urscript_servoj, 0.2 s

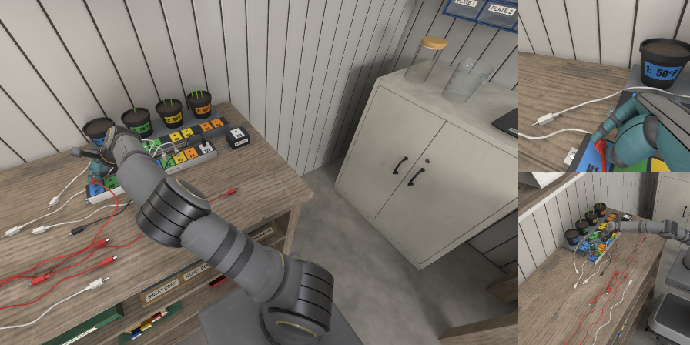R joints -43 52 -39 64 75 45 0, 617 323 57, -14 67 -73, 98 1 -18, 0, tips -3 35 101, 16 41 104, 5 38 53. Torso joints 481. Base. Head -30 49. Camera 6 120 571, 57 -34 -75, -51 -86 0
servoj([-0.7472, 0.9032, -0.6873, 1.1248, 1.3069, 0.7892, 0.0031])
rq_move(255)
set_thumb([-0.003, 0.035, 0.101])
set_index([0.016, 0.041, 0.104])
set_middle([0.005, 0.038, 0.053])
set_torso([0.481])
set_base([0.000, 0.000, 0.0000])
set_head([-0.5317, 0.8492])

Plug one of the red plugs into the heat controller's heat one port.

servoj([-0.7454, 0.9112, -0.6920, 1.1170, 1.2954, 0.7953, 0.0155])
set_thumb([0.013, 0.047, 0.098])
set_index([0.016, 0.033, 0.099])
set_base([0.000, 0.000, -0.0002])
